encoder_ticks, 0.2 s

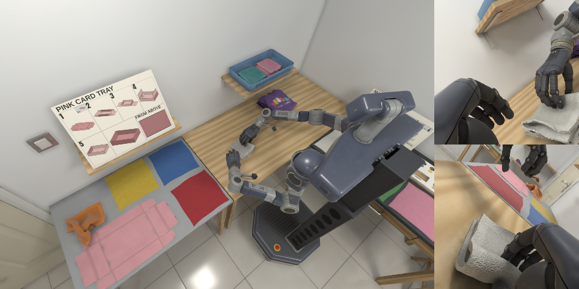R joints 7 56 -77 37 123 -60 -98, 523 76 24, -2 36 -93, -15 92 35, 26, tips 16 31 122, 21 70 124, 4 74 125, -13 73 122, -28 75 110. L joints 7 -4 37 104 73 -83 -67, 422 254 120, 42 -41 -81, -73 37 -57, 35, tips 15 -22 124, 21 -72 125, 4 -72 125, -13 -73 122, -28 -75 109. Torso joints 581. Base. Camera -67 754 1225, 47 -34 -81, -56 -83 2
2133,2686,1167,2466,3447,1362,931,26,16,31,122,21,70,124,4,74,125,-13,73,122,-28,75,110,2131,2008,2467,3232,2878,1101,1281,35,15,-22,124,21,-72,125,4,-72,125,-13,-73,122,-28,-75,109,581,0,0,2048

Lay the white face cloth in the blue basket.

2125,2675,1190,2445,3464,1348,899,14,16,38,121,21,64,123,4,68,124,-13,67,122,-28,69,110,2131,2008,2467,3231,2878,1101,1281,35,15,-21,124,21,-72,125,4,-72,125,-13,-73,122,-27,-75,109,581,0,0,2048
